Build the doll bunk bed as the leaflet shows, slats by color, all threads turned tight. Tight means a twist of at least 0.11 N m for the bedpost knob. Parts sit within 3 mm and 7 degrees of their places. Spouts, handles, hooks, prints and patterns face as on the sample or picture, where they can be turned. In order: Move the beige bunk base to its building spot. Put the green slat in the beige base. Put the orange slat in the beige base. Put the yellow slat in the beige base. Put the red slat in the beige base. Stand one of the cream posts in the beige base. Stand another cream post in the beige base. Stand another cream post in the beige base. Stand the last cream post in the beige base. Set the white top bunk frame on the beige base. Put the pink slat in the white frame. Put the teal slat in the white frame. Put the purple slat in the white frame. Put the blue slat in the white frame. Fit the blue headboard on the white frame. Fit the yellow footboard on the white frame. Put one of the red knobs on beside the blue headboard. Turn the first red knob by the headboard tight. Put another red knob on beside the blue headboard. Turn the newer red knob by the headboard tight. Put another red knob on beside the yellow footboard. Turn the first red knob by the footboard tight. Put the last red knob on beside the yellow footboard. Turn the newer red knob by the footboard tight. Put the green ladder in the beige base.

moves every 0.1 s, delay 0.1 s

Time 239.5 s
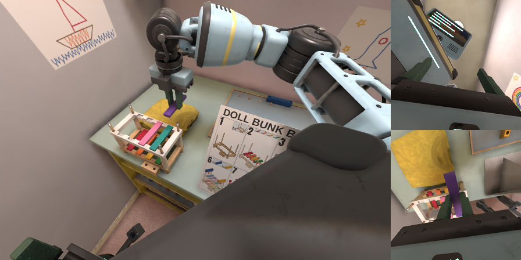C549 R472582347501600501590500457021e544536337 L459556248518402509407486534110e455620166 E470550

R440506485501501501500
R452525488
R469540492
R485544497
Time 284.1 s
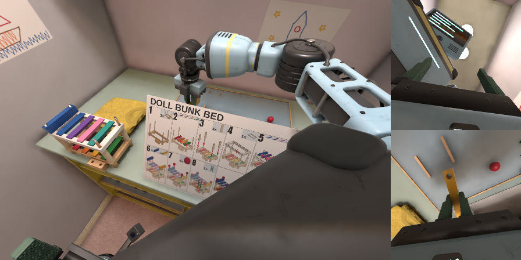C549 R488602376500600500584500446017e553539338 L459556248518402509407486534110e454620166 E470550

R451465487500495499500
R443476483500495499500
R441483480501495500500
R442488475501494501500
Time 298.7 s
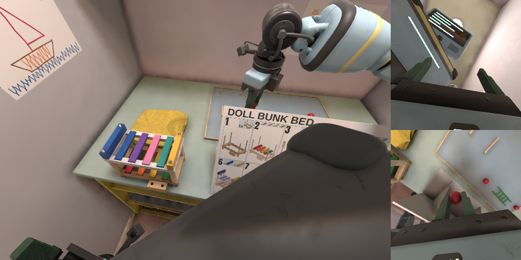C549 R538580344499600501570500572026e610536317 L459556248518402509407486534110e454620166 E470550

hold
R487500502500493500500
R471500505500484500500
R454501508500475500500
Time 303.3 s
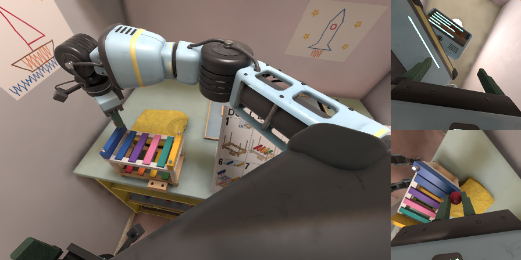C549 R433592337499600501451499587026e509539324 L459556248518402509407486534110e454620166 E470550

R500503500499556500500e500498500
R500503500500556500500
R501503500500556500500
R501503500500556500500
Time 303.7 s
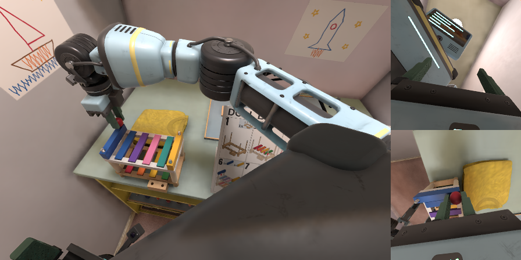C549 R432592337499600501530499595026e509538324 L459556248518402509407486534110e454620166 E470550

R501503499499557500500
R500503499499556500500
R500503499499556500500
R500503499499556500500
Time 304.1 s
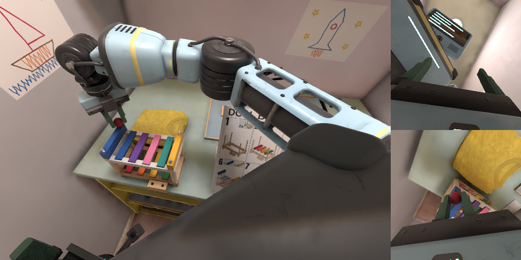C549 R432592337499600501591500542026e509538324 L459556247518402509407486534110e454620166 E470550

R500503499499556500500
R500503499500556500500
R500503499500556500500
R500503499499554500500
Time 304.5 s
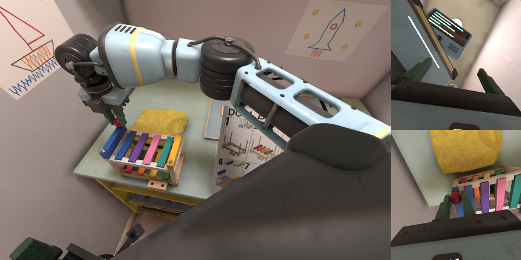C549 R433592337499600502593501462026e509538324 L459556247518402509407486534110e454620166 E470550

R500503499499541500500
R500503499500527500500
R500503499500521500500
R500503499499519500500
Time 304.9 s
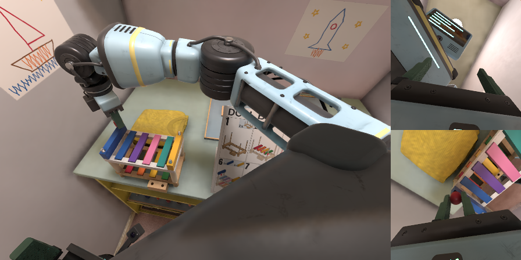C549 R433592337500600502560502420026e509537324 L459556247518402509407486534110e454620166 E470550

R500503500499519500500
R500503500500520500500
R500503499500525500500
R500503500500528500500
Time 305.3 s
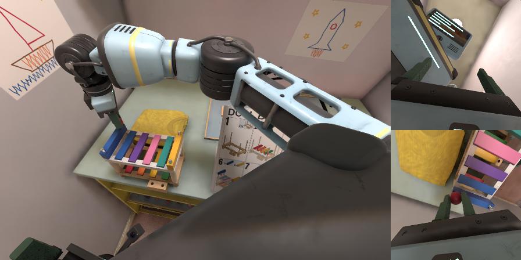C549 R433592337500600502534502406026e509537324 L459556247518402509407486534110e454620166 E470550

R500503500500519500500
hold
hold
R500500500
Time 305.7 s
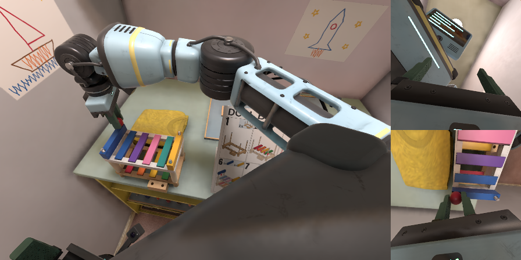C549 R433592337500600502513502401026e509537324 L459556247518402509407486534110e454620166 E470550

hold
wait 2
R500500500500500500510
hold
hold
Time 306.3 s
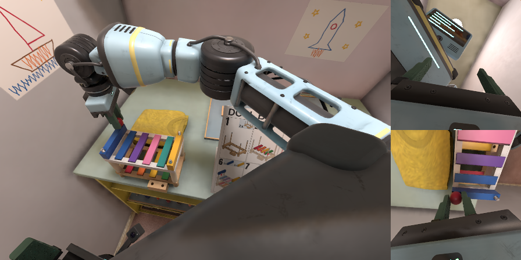C549 R433592337500600502513502401036e509537324 L459555247518402509407486534110e455620166 E470550

hold
R500500500500499500500
R500501500500487500500
R500503500500470500500
R500503500500455500500
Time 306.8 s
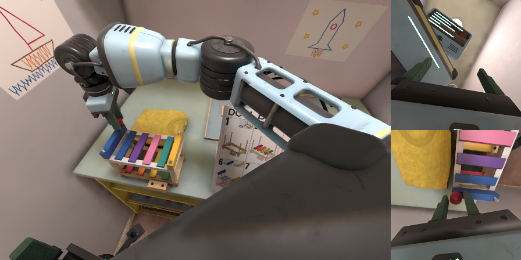C549 R433592337500600502526502404036e509538324 L459555247518402509407486534110e454620166 E470550

R500501500500446500500
R500500500500442500500
R500500500500441500500
R500500500500441500500
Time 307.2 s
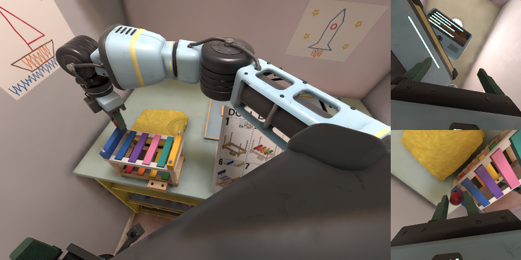C549 R433593337499600501587501451036e509538324 L459555247518402509407486534110e454620166 E470550

R500500500500441500500
R500500500500441500500
R500500500500441500500
R500500500500441500500
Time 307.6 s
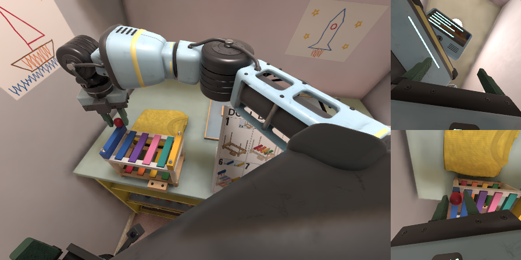C549 R433592337499600501593500536036e509539324 L459556247518402509407486534110e454620166 E470550

R500500500500441500500
R500500500501441500500
R500500499501441500500
R500500500500440500500
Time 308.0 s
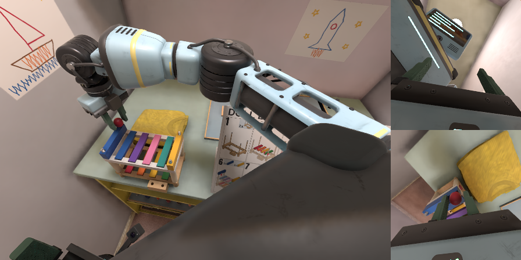C549 R433592337500600501532499595036e509539324 L459556247518402509407486534110e455620166 E470550

R500500500500440500500
R500500500500441500500
R500500500500441500500
R500500500500441500500
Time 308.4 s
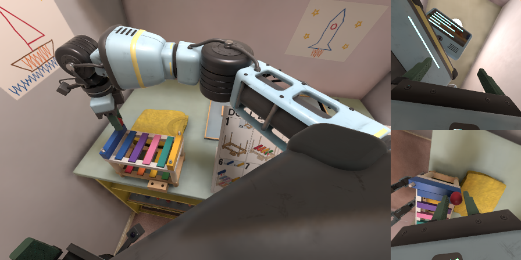C549 R433592337500600501447499585036e509539324 L459556247518402509407486534110e454620166 E470550

R500500500500441500500
R500500500500441500500
R500500500500441500500
R500500500500441499500
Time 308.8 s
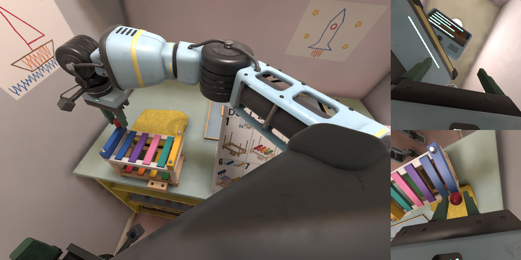C549 R433592337499600501401499514036e509539324 L459556247518402509407486534110e454620166 E470550

R500501500500441499500
R500501500500441500500
R500500500500442500500
R500499500500449500500
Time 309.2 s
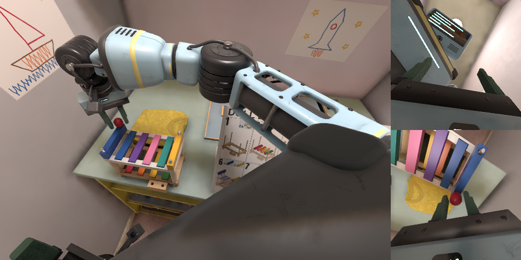C549 R433593337500600501426501433036e509539324 L459556247518402509407486534110e455620166 E470550

R500500500500459500500
R500500500500472500500
R500500500500484500464
R500500500500493500500
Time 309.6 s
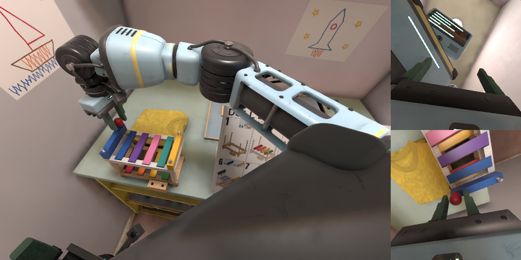C549 R433592337500600501471501404036e509539324 L459556247518402509407486534110e455620166 E470550

hold
hold
hold
hold
R500500500500516500500
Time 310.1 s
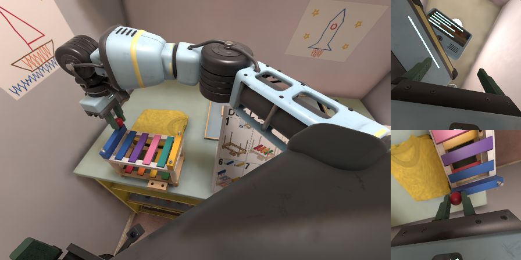C549 R433592337500600501474501403026e509539324 L459556247518402509407486534110e454620166 E470550

R500501500500533500500
R500501500500545500500
R500501500500552500500
R500501500500555500500
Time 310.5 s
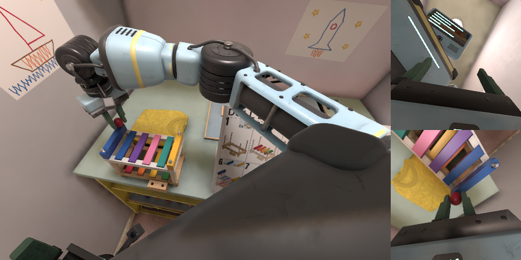C549 R433592337500600501423501436026e509539324 L459556247518402509407486534110e454620166 E470550

R501501500500555500500
R501501500500555500500
R501501500500556500500
R501501500500556500500
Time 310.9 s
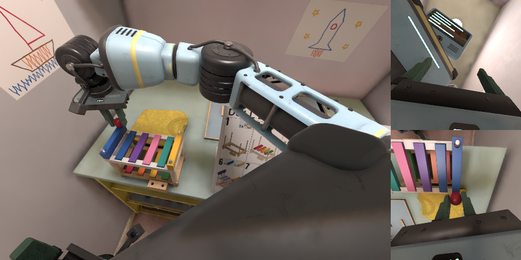C549 R433592337500600501401500513026e509539324 L459556247518402509407486534110e455620166 E470550

R501501500500556500500
R501501500500556500500e501497500
R501501500500555500500
R500501500500556500500
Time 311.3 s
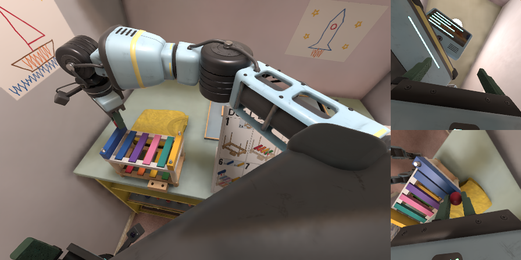C549 R433593337500600501442499582026e509539324 L459556248518402509407486534110e454620166 E470550

R500501500500556500500
R500501500500555500500
R500501500500555500500
R500501500500556500500
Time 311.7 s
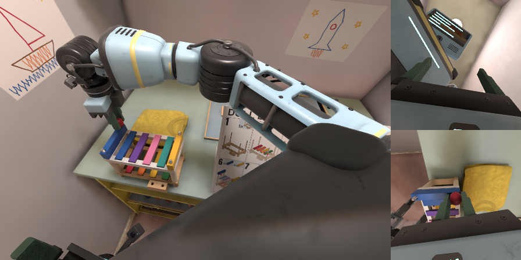C549 R433593337500600501521499598026e508539324 L459556248518402509407486534110e454620166 E470550

R500501500500556500500
R500501500500555500500
R500501500500555500500
R500501499500556500500
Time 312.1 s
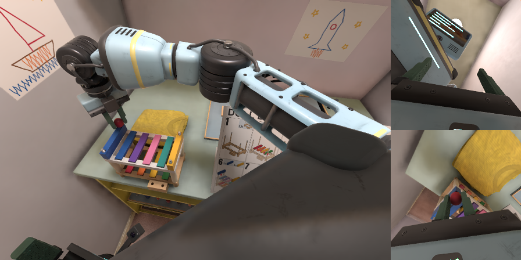C549 R433593337500600501586500551026e509539324 L459556248518402509407486534110e454620166 E470550

R500501499500556500500
R500501499500555500500
R500501499500555500500
R500501499500556500500
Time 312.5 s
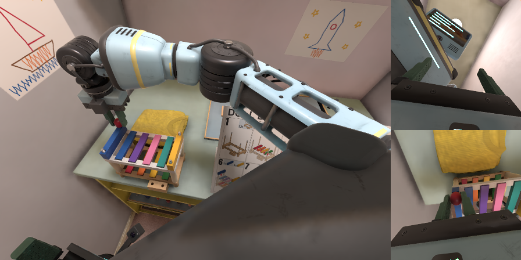C549 R433593337500600501596501472026e509539324 L459556248518402509407486534110e454620166 E470550

R500501499500556500500
R500501499500555500500
R500501500500554500500
R500501500500546500500
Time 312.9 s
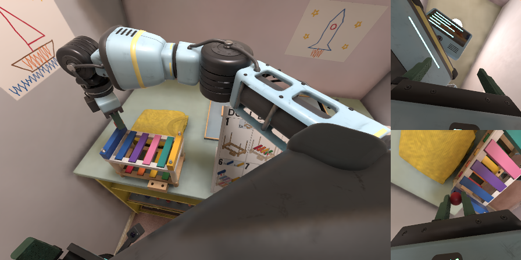C549 R433593337500600501545501411026e509539324 L459556248518402509407486534110e454620166 E470550

R500501500500536500500
R500501500500521500500
hold
hold
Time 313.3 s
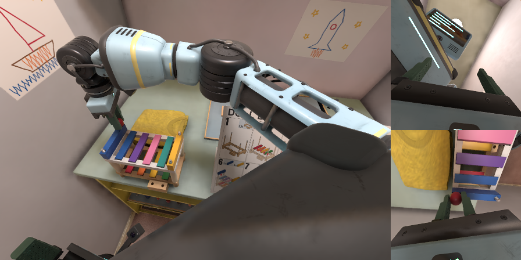C549 R433593337500600501512501401026e509539324 L459556248518402509407486534110e454620166 E470550

hold
R500501500500499500510
R500501500500499500509
hold
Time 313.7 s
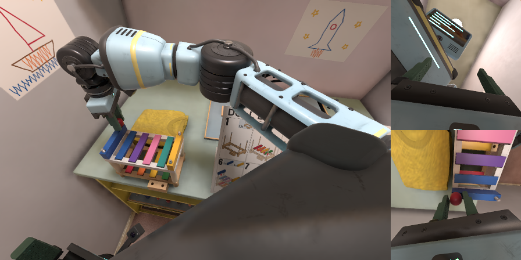C549 R433593337500600501512501401035e509539324 L459556248518402509407486534110e454620166 E470550

hold
R500499500500491500500
R500499500500475500500
R499500500500459500500
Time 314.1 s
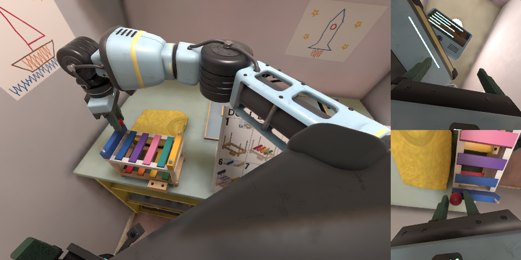C549 R433593337500600501529501404035e509539324 L459556248518402509407486534110e454620166 E470550

R499500500500448500500
R500500500500443500500
R500500500500441500500
R500500500500441500500
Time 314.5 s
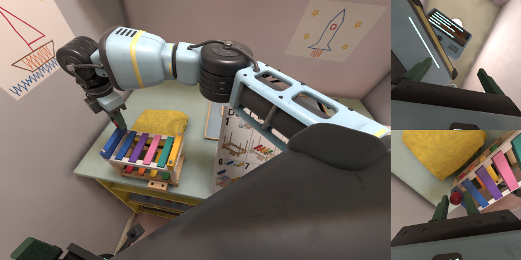C549 R433593337500600501589501455035e509539324 L459556248518402509407486534110e454620166 E470550

R500500500500441500500
R500500500500441500500
R500500500500441500500
R500500500500441500500
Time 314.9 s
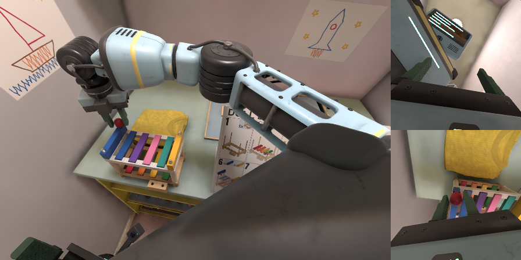C549 R433593337500600501592500540035e509539324 L459556248518402509407486534110e454620166 E470550

R500500499500441500500
R500500499500441500500
R500500500500441500500
R500500501500441500500
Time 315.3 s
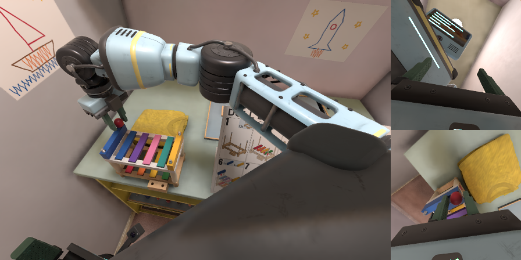C549 R433593337500600501528499596035e509540324 L459556248518402509407486534110e454620166 E470550

R500500500500441500500
R500500500500441500500
R500500500500440500500
R500500500500441500500
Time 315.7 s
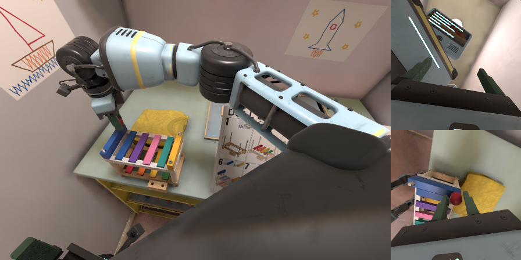C549 R433593337500600501444499583035e509540324 L459556248518402509407486534110e454620166 E470550

R500500500500441500500
R500500500500441500500
R500500500500441499500
R500500500500441499500
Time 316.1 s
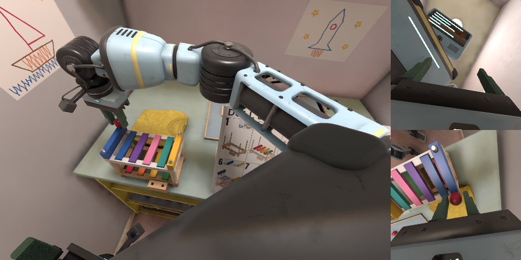C549 R433593337500600501400500510035e508540324 L459556248518402509407486534110e454620166 E470550

R500500500500441500500
R500500500500441500500
R500500500500441500500
R500500500500446500500
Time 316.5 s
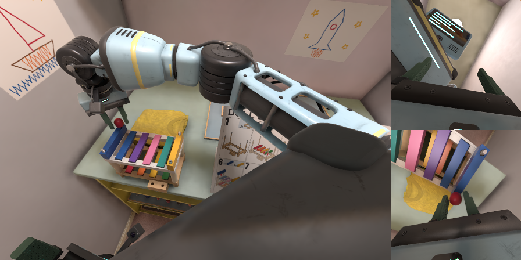C549 R433593337500600501429501430035e509540324 L459556248518402509407486534110e454620166 E470550

R500500500500455500500
R500500500500468500500
R500500500500481500500
R500500500500491500465
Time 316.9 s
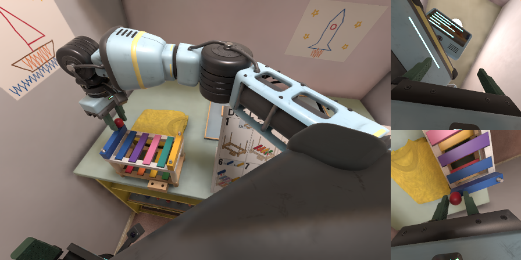C549 R433593337499600501471501404035e509540324 L459556248518402509407486534110e454620166 E470550

hold
hold
R500500500500500500500
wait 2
R500501500500516500500
